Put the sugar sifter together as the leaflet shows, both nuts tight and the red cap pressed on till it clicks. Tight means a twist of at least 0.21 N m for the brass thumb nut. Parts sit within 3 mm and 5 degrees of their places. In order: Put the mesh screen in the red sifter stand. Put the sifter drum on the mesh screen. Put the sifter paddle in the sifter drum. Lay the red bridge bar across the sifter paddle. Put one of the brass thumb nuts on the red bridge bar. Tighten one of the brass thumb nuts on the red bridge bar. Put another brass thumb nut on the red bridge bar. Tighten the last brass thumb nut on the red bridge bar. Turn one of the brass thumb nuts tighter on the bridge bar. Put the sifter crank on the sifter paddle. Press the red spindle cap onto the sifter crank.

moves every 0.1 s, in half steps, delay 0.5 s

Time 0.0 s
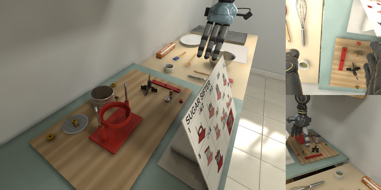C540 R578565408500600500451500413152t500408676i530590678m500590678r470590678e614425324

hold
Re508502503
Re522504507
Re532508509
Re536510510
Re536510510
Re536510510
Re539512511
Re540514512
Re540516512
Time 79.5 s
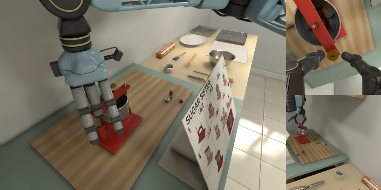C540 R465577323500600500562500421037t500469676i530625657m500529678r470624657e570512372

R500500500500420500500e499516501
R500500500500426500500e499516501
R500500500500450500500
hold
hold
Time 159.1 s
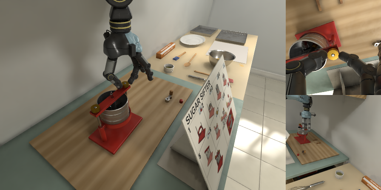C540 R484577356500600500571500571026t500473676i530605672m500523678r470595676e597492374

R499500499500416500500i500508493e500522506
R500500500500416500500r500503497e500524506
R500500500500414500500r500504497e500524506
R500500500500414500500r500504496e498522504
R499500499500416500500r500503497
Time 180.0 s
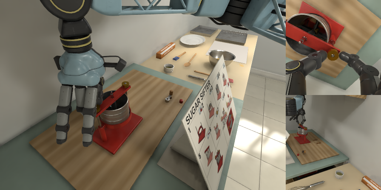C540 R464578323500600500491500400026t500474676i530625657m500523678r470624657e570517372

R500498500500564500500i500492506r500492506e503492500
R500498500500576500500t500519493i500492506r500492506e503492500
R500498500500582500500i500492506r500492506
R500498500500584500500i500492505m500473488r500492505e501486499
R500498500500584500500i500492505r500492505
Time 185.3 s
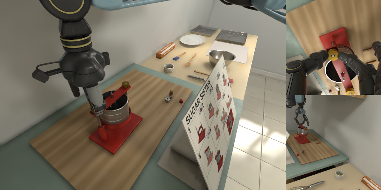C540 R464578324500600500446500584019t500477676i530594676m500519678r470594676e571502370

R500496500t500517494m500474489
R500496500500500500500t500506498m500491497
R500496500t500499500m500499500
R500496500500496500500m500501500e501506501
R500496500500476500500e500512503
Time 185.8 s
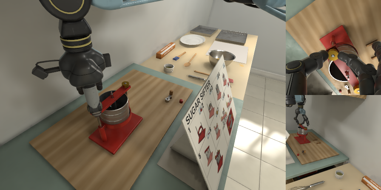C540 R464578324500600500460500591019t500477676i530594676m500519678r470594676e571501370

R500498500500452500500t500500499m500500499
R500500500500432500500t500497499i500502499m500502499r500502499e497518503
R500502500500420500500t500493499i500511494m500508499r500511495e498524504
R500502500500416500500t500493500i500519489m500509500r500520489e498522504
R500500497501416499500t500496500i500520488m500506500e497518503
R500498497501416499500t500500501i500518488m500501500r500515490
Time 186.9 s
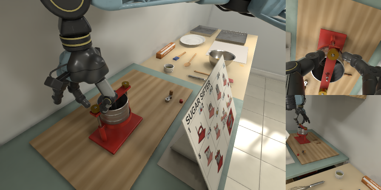C540 R464577324500600500402500521038t500468675i530617663m500530678r470614665e570507371

R500500500501416499500r500504497e499512501
R500500500500418500500e499514501
R500500500500422500500r500502498e499514501
R500502500501432501500
R499502499501458501500i500500499e497508500
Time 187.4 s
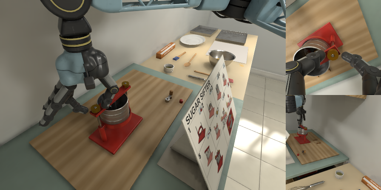C540 R464577323499600500415499447036t500469676i530624657m500529678r470622660e570512372

hold
Ri500501499
hold
hold
hold
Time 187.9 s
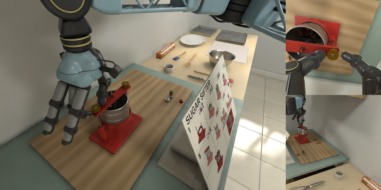C540 R464577323499600500461499408036t500469676i530624657m500529678r470625656e570515372

R500502500
hold
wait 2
Rt500504500m500497500
Rt500506500m500496500
R500500500500502500500m500496501
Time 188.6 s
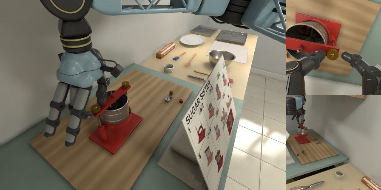C540 R464578323499600500463499407036t500470676i530625657m500529678r470625657e570516372

Rt500506500m500496500
R500500500500502500500t500501500m500495500
Rm500494500
R501502499500502500500m500495500
R501502499500504500500t500505498i500499501m500495498r500499501
R500500500499508499500t500515495i500494505m500483493r500494505
R500500500499514499500t500523491i500493506m500471486r500493506
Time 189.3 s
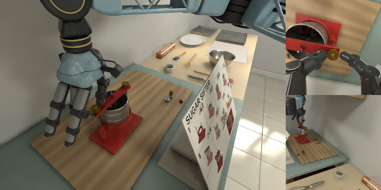C540 R464578323499600500462500407027t500474676i530625657m500525678r470625657e570515372

R500500500500522500500t500524490i500492506m500468484r500493506
R501500499500528500500i500492506m500467484r500492506e500500500
R500500500500530500500i500492506r500492506
R499500499500530500500i500492505r500492506
R500500497500528500500i500492505r500492505
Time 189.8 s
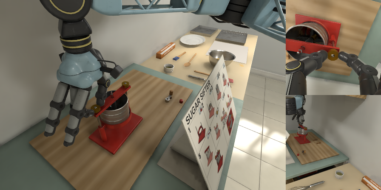C540 R464578323500600500459500409022t500475676i530623658m500521678r470623658e570515372

R501500499500524500500i500492505r500492505e500502500
Ri500492505r500494504
Ri500492505r500493504
Ri500492504r500496502
hold
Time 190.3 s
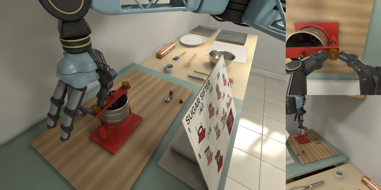C540 R464578324500600500439500420021t500476676i530611667m500521678r470612667e570514372

Rt500517493i500498501m500475489
Rt500506498i500502499m500491497
Rt500499500i500503499m500500501r500501500
Ri500503499m500501500
hold
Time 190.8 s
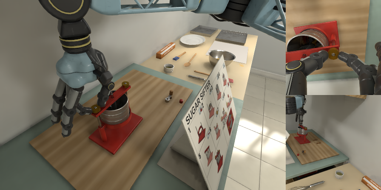C540 R464578324500600500432500427020t500477675i530599675m500520677r470601674e570514372

Rt500500499m500500499
Rt500498500m500502500
Rt500493500i500508495m500507500r500507495
Rt500492500i500514491m500508500r500515490
Rt500492500i500515490m500505500r500517488
Rt500497500i500515489r500513490
Ri500511491r500509492
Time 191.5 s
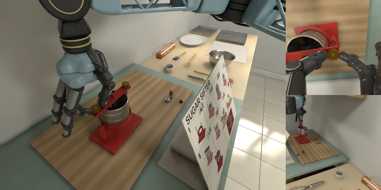C540 R464578324500600500431500427026t500474675i530600674m500523678r470602674e570514372

Rt500502500i500508493r500506495
hold
Rr500502498
Ri500501499
hold
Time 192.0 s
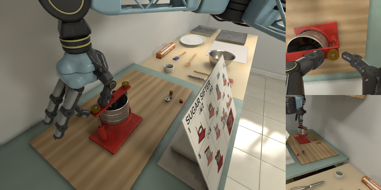C540 R464578324500600500432500427040t500466676i530618662m500530678r470619662e570514372

Rt500501500i500501500m500499500
R501496499500502500500t500502500i500500501m500497499r500500501
Rt500505499i500496504m500492498r500497503
R500496500500502500500t500501500i500499501m500499500r500500501
R500498500500506500500i500501499m500502501r500501499
R499498499499520501500
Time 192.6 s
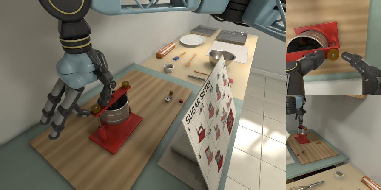C540 R464578324500600500431500427038t500468676i530625657m500530678r470624657e570514372

R500500500499538501500e503494500
R500500503500556500500r500503497e503492500
R499500501500566500500i500502498r500504496
R500502500500564500500e497488497
R501504499500554500500
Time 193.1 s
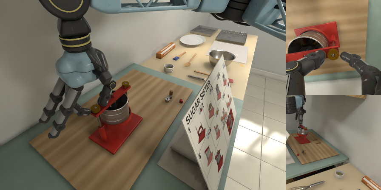C540 R464577323500600500428500430034t500470675i530623659m500527678r470623658e570513372

R500502500500532500500i500503497r500503497
hold
hold
hold
R500500500499500501500t500501500i500502498m500498500
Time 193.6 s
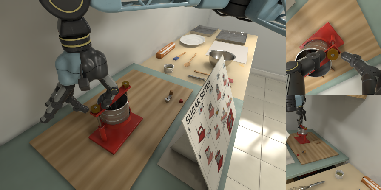C540 R464577324500600500403500475035t500470675i530623659m500528678r470622659e570510372

R501502499500502500500t500504500m500495500e503510503
R500502500500502500500
R500500500500502500500t500504500m500495500
Rt500504500m500495500
R500500500500502500500t500499500m500495500
R500500500t500503499m500494498r500503497
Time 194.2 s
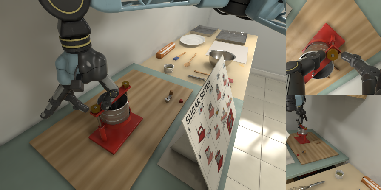C540 R464578324499600500401499484035t500470675i530622659m500528678r470621660e570509372

R500500500500502500500t500512496i500499500m500482492r500500499
Rt500521492i500496503m500471486r500497503
R500500500500502500500t500522491i500493505m500468484r500494505
Rt500522491i500494504r500494505
R500498500500504500500i500497502m500468485r500493505
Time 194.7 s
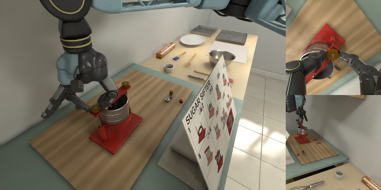C540 R464578324499600500401499487025t500473676i530621660m500522678r470621660e570510372

R500498500500510500500i500499500r500494504
R500498500500520500500r500496503
R500498500500528500500r500495503e499496499
R500498500500534500500
R501498499499534499500i500505497r500498501
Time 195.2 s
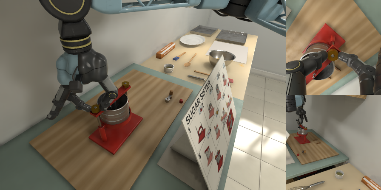C540 R464578324499600500401499488021t500475675i530609669m500520677r470615666e570510372

R501498499500528500500r500497501e499494499
R500498500500516500500
Rr500496502
Rr500494503
hold
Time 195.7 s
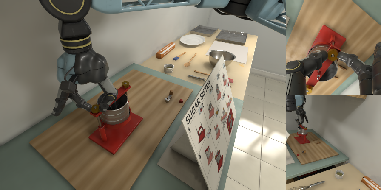C540 R464578324499600500400499508020t500476675i530603674m500519677r470606672e570509372

Rt500516494m500476490r500497501
Rt500505498m500492497r500502499
Rt500499500m500500501r500504498
Rm500501500
Rt500499500
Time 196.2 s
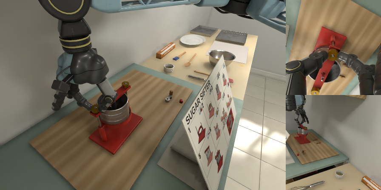C540 R464578324500600500402500520019t500476675i530608671m500519677r470600674e570508371

Rm500500499
Rt500497500m500502499
Rt500494500i500506496m500508500r500508495
Rt500493500i500507495m500508500r500515490
Rt500496501m500506501r500516489
Rt500499501i500506496r500513491
Ri500505496r500509493
Ri500506495r500506495
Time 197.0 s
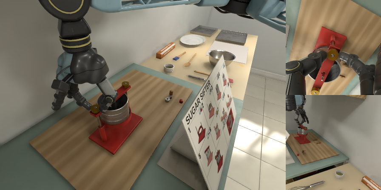C540 R464578324500600500402500521026t500473675i530608670m500522677r470601673e570508371

Ri500508493r500504497
Ri500507493r500503498
R500496500i500505495m500499500
R500476500
R500456503e503480497
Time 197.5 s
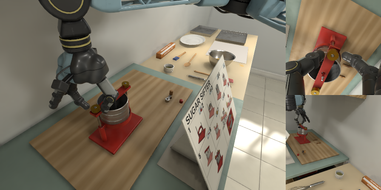C540 R464578324500600500402500521038t500468676i530615665m500530678r470620661e570508371

R495454518500502500500
R489468542500504500500
R480490577500508500500e508502503
R480506604500510500500e512516508
R490520620500512500500e521520511
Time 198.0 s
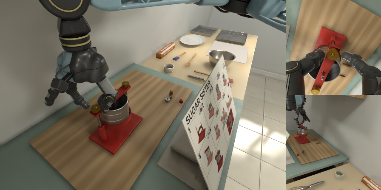C540 R464574324500600500402500521037t500468676i530624657m500529678r470624657e570506371

R506526624500514500500e530516513
R531530618500514500500e549518518
R554534610501514501500e565520522
R576536593503514500500e582518523
R591538577503514500500e595520522
